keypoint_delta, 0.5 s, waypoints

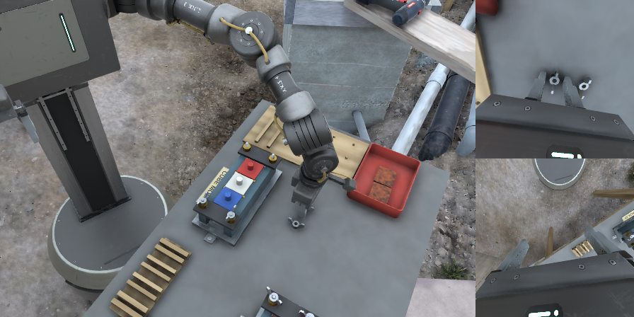R -452 579 513, 0 100 0, 85 0 53, 110. L 181 863 567, 0 100 0, -53 0 -85, 34. Base. Camera 1716, 1 76 64, 100 -1 0

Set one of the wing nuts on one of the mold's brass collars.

R500500500 L500500500518500529482500471 B500500500
